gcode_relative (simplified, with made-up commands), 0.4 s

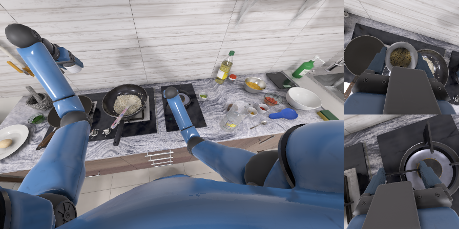R 712 -110 76, 68 -10 -73, -15 -99 0, 84. L 735 406 358, 58 4 -81, 7 -100 0, 69. Base. Head -10 56. Camera 101 -12 713, 55 -10 -83, -17 -98 0

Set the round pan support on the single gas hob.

T1 G91 G1 X-1.2 Y-1.1 Z-8.4 A-0.5 B0.3 C0.0 S69.9
T2 G91 G1 X0.0 Y0.0 Z0.0 A0.0 B0.0 C0.0 S59.0
